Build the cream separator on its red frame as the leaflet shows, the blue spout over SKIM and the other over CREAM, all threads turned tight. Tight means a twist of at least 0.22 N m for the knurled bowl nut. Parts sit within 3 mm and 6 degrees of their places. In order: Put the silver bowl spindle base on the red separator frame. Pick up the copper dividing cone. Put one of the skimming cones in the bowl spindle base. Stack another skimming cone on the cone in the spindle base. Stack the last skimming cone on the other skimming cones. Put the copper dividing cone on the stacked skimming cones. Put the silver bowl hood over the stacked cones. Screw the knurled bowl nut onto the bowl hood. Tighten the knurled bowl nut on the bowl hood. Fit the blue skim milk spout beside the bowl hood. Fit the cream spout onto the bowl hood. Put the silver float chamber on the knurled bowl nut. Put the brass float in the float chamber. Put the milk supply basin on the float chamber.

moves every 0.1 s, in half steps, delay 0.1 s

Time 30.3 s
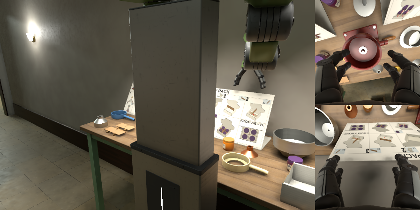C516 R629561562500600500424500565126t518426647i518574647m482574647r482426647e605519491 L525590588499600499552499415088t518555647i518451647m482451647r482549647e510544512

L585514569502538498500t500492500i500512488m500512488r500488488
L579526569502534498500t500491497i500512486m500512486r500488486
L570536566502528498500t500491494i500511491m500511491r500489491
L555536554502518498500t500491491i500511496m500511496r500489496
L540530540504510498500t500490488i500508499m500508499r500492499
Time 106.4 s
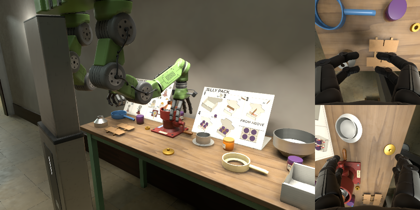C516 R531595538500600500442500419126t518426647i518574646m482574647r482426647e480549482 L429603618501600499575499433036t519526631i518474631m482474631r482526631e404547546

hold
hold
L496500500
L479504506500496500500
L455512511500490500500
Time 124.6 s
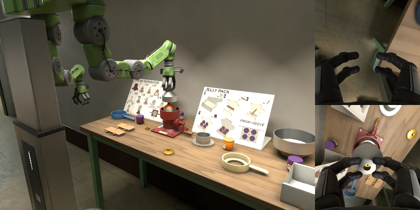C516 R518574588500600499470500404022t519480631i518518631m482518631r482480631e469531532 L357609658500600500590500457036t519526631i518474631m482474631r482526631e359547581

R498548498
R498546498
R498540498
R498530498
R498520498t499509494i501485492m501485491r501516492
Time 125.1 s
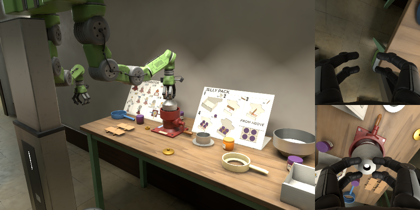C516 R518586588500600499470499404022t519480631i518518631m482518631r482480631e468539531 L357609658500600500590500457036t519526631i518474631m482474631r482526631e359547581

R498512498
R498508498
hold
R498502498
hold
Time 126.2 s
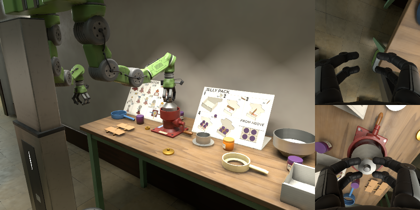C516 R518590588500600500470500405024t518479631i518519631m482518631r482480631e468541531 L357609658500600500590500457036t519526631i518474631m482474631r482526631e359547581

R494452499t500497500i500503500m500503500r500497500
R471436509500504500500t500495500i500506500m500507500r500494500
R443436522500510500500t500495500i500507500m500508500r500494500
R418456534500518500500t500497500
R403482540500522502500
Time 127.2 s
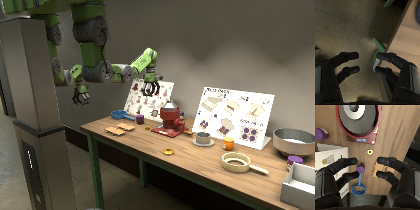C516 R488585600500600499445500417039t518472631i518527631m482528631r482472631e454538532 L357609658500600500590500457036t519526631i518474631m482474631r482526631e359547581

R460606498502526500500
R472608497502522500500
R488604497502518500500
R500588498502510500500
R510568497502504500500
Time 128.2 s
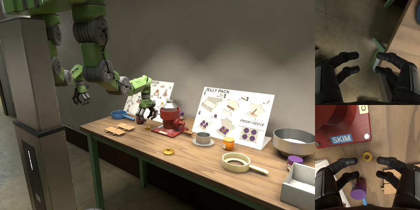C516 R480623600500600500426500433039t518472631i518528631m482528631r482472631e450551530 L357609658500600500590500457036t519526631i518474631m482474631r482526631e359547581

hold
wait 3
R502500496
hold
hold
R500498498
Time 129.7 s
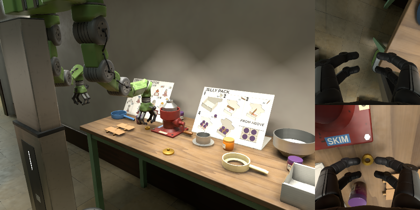C516 R481631600500600500426500433029t518478630i518523630m482522631r482478631e451552531 L357609658500600500590500457036t519526631i518474631m482474631r482526631e359547581

R500530498t500501500i500495499m500494499r500506499
R500518498t500500501i500502501m500501501r500499501
R500510498
Rr500497501
R500500496
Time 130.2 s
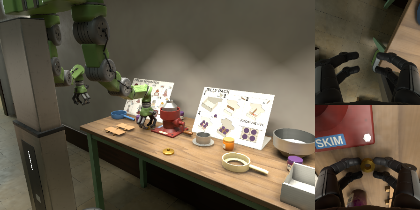C516 R481637600500600500426500433025t518479630i518520630m482520630r482480630e452553532 L357609658500600500590500457036t519526631i518474631m482474631r482526631e359547581

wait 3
Rt500506500i500496500m500495500r500505500
hold
Ri500496500m500495500r500505500
Rt500502500i500496500m500495500r500505500
Rt500502500i500496500m500495500r500505500
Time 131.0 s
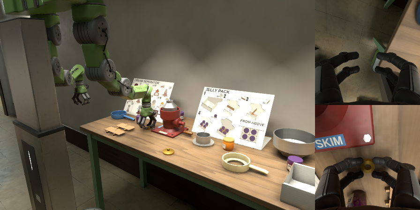C516 R481637600500600500426500433018t518484631i518518630m482517630r482483631e452553532 L357609658500600500590500457036t519526631i518474631m482474631r482526631e359547581

Rt500503500i500496500m500501500r500505500
Rt500504500i500496501m500501500r500500499
Rt500500499i500499500m500498499r500502499
Rt500502498i500495497m500493497r500505497
Rt500504496i500491495m500489495r500510495
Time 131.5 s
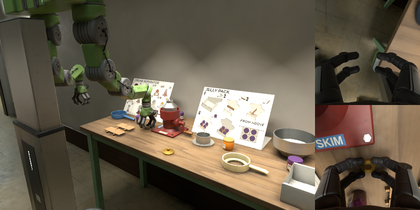C516 R481637600500600500426500433012t518486631i518515631m482516631r482486631e452553532 L357609658500600500590500457036t519526631i518474631m482474631r482526631e359547581

Ri500493496m500491496r500509496
Rt500504498
R500490498
R498474498
R496448498
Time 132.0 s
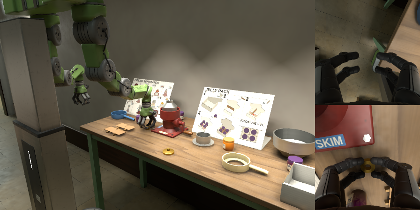C516 R481637600500600500426500433012t518486631i518514631m482515631r482486631e452553532 L357609658500600500590500457036t519526631i518474631m482474631r482526631e359547581

R488422497
R484404496500496500500t500504497i500492496m500490495r500510495
R486394497500494500500t500505497i500491495m500489494r500511494
R496388498498492500500t500506496i500490494m500488493r500512493
R510388497498490502500e509470511
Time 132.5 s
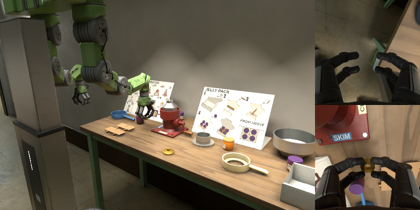C516 R478617600500600501427501431012t518486630i518514631m482515631r482486631e449550528 L357609658500600500590500457036t519526631i518474631m482474631r482526631e359547581

R524390499498488502500m500488494
R536394498500488502500t500505497
R545396495500488500500
R551400489500486500500
R566418483498486500500
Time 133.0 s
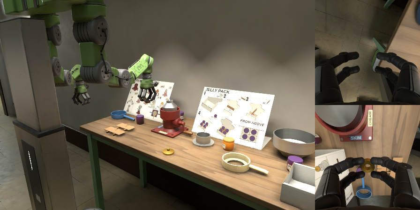C516 R485589600500600501435501424011t519487630i518514630m482514631r482486631e452541530 L357609658500600499590500457036t519526631i518474631m482474631r482526631e359547581

R583444475498488500500
R594478468500490500500
R596504462500492500500
R586516463500494500500
R568514469
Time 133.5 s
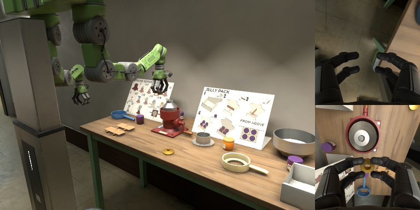C516 R506578593500600500443500418011t519487630i518514630m482514631r482486631e463534532 L357609658500600500590500457036t519526631i518474631m482474631r482526631e359547581

R544510479
R526504487
R511500493
R502500496
hold
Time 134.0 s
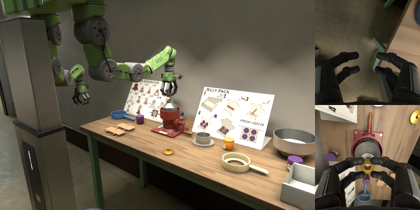C516 R518580589500600500444500417011t519487630i518514630m482514631r482486631e469535532 L357609658500600500590500457036t519526631i518474631m482474631r482526631e359547581

hold
hold
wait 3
R498504498504500502500
R500510496508500505500
R500514496508500505500
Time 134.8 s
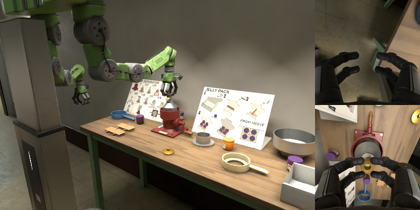C516 R518581589499600501444500417011t519487630i518514630m482514631r482486631e469535531 L357609658500600500590500457036t519526631i518474631m482474631r482526631e359547581

R500514496
R500510498
R498504498
R498500500
hold
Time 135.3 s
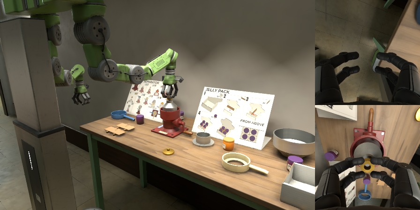C516 R518584589497600504444502417011t519487630i518514630m482514631r482486632e469537530 L357609658500600500590500457036t519526631i518474631m482474631r482526631e359547581

hold
R498500498500522502500
R498500498498548502500
R498500498498580504500
R498500498498604504500
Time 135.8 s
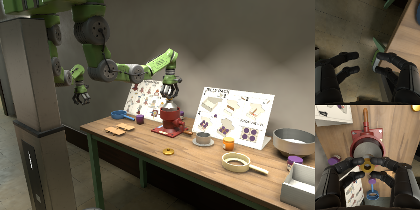C516 R518584589497600504426501432011t519487630i518514630m482514631r482486631e469536530 L357609658500600500590500457036t519526631i518474631m482474631r482526631e359547581

R498500498496616504500
R496500498496616504500e500486502
R496500500496616504500
R498500498496618504500
R496500498498618504500
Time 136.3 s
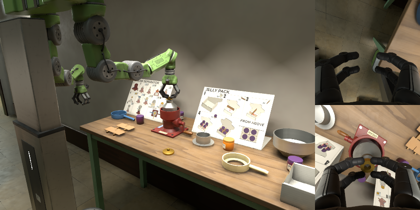C516 R518584589498600503404497529011t519487630i518514630m482514631r482486631e468532530 L357609658500600500590500457036t519526631i518474631m482474631r482526631e359547581

R496500498498618504500
R496500498496618504500
R498500498496618504500
R496500498498618504500
R496500498498616504500e502486502
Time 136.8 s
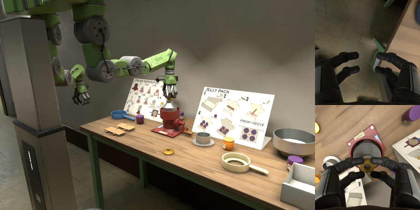C516 R518584589499600502480498598011t519487630i518514631m482514630r482486631e467527530 L357609658500600500590500457036t519526631i518474631m482474631r482526631e359547581

R496500498498618504500
R496500498498618502500e502494504
R496500498498618502500
R496500498500618502500e504502504 Le500500502
R496500498500618502500
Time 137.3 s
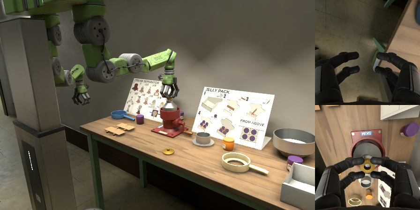C516 R518584589500600501576500565011t519487630i518514631m482514630r482486631e467524530 L357609658500600500590500457036t519526631i518474631m482474631r482526631e359547581

R496500498500616502500
R496500500500616502500
R496500500500618502500
R496500498500618500500
R498500498500616500500
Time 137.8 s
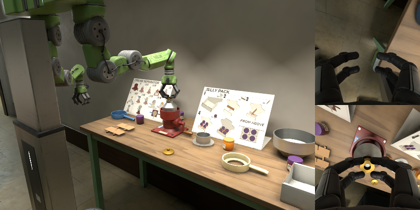C516 R518584589500600501593500464011t519487630i518514630m482514630r482486631e467520530 L357609658500600500590500457036t519526631i518474631m482474631r482526631e359547581

R498500498500598500500
R498500498500576500500
R498500498500542500500
R498500498500516500500
hold
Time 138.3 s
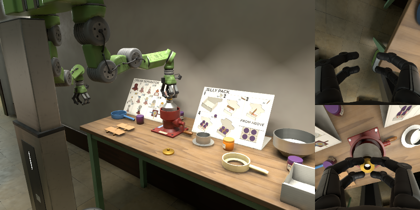C516 R518584589500600500551500414011t519487630i518514630m482514630r482486631e467517530 L357609658500600500590500457036t519526631i518474631m482474631r482526631e359547581

hold
R498500498500496500500i500491495e502510502 Le500498502
R498500498500492500500t500503497i500494496m500493496r500508495e502516502
R498500498500480500500t500499499i500499499m500499499r500502498e502514502 Le500500502
R498500498500462500500t500496500i500503500m500504500r500497499
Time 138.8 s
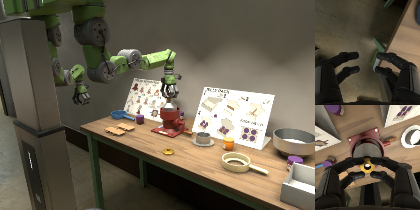C516 R518585589500600500554500416011t519487630i518514630m482514630r482486631e467519530 L357609658500600500590500457036t519526631i518474631m482474631r482526631e359547581

R498500498500428500500t500495501i500504501r500496500
R498500498500398500500i500504501m500505501
R498498498500382500500i500502500m500502500
R500498498500378500500i500501500
R500498498500378500500i500500499
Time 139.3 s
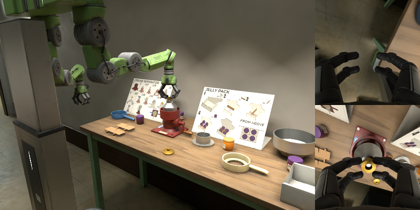C516 R518585589500600500598500480021t519481631i518519631m482518630r482482631e467522530 L357609658500600500590500457036t519526631i518474631m482474631r482526631e359547581

R500498498500380500500t500501500i500499500
R500498498500380500500
R500500498500380500500
R498500498500378500500
R498498498500378500500
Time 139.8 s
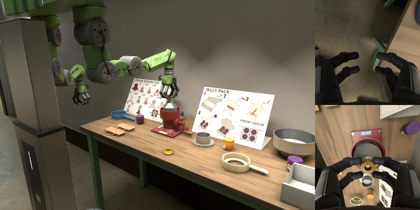C516 R518585589500600500562500578020t519482631i518518631m482518630r482482631e467527530 L357609658500600500590500457036t519526631i518474631m482474631r482526631e359547581

R498498496500380500500
R500498498500380502500
R500500498500380500500
R500500498500378500500
R498500496500378500500
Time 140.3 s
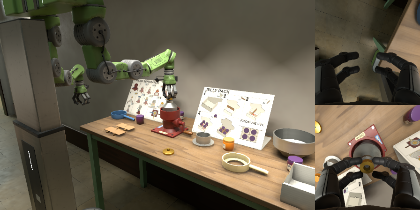C516 R518585589500600500459500591020t519482631i518518631m482518630r482482631e468531531 L357609658500600500590500457036t519526631i518474631m482474631r482526631e359547581

R500498498500380500500
R500498498500380500500
R498498498500378500500
R498498498500378500500
R500498498500380498500
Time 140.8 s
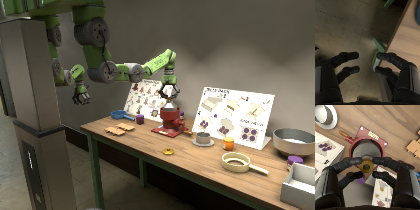C516 R518585589500600500400500504020t519482631i518518631m482518630r482482631e468535531 L357609658500600500590500457036t519526631i518474631m482474631r482526631e359547581

R500498498500380500500
R498500496500380500500
R498500496500380500500
R498500498500382500500
R500498498500400500500
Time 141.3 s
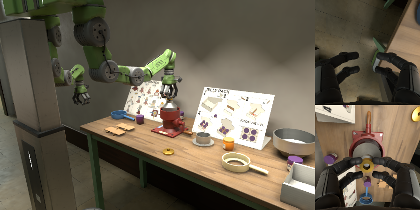C516 R518585589500600500450500414020t519482631i518518631m482518630r482482631e469540532 L357609658500600500590500457036t519526631i518474631m482474631r482526631e359547581

R500498498500424500500
R498498498500458500500
R498498498500484500500
hold
hold
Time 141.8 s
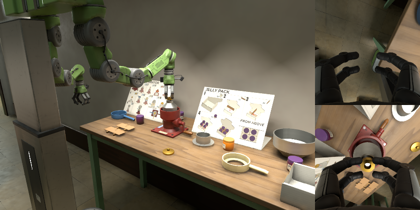C516 R518585589500600499495499400020t519482631i518518631m482518630r482482631e469542532 L357609658500600500590500457036t519526631i518474631m482474631r482526631e359547581

R500500498502504500500t500502500i500497500m500498501r500503500
R500500498502506500500t500505500i500495500m500496501r500505500
R500498496500510500500i500499500m500495500r500505500
R498498498500514500500t500500499i500497498m500498498r500502498
R498500498500530500500t499502497i500494496m500497497r500503497
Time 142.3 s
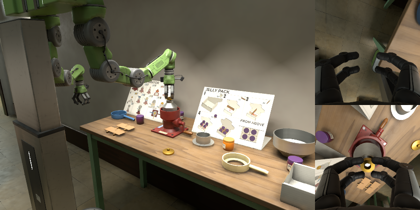C516 R518584589500600500489500401015t519485631i518516631m482514631r482486631e469541532 L357609658500600500590500457036t519526631i518474631m482474631r482526631e359547581

R498500498500550500500
R498498498500578500500m500497498r500503498
R498498498500600500500t500503498i500494497
R498498498500610500500m500496498r500504498
R498498498500614500500t500504498i500493497m500495498r500505498
